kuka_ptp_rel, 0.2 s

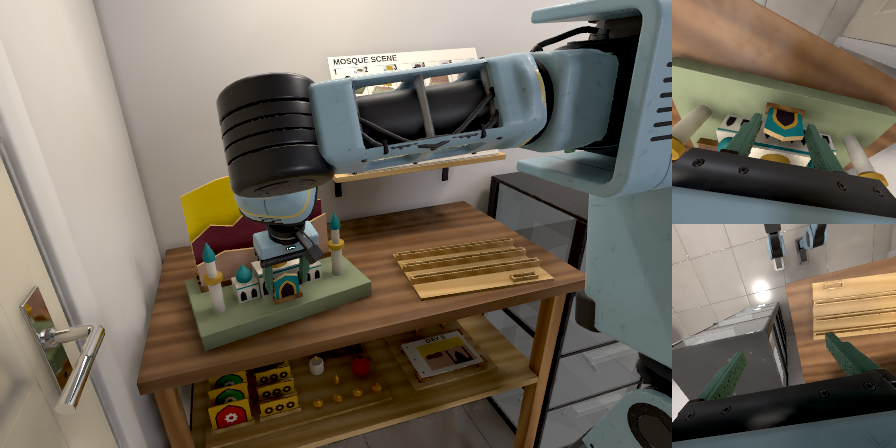R joints 100 38 -82 125 -86 97 -93, 341 -132 279, 0 0 -100, 0 100 0, 110. L joints 98 91 -116 104 -106 48 -150, 358 556 83, 26 5 -97, -17 98 0, 61. Torso joints 504. Base. Camera -337 633 513, 88 -23 -41, -28 -96 -5

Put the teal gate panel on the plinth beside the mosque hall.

L: PTP_REL {A1 1.58, A2 1.90, A3 3.11, A4 1.87, A5 1.69, A6 5.07, A7 -1.64}
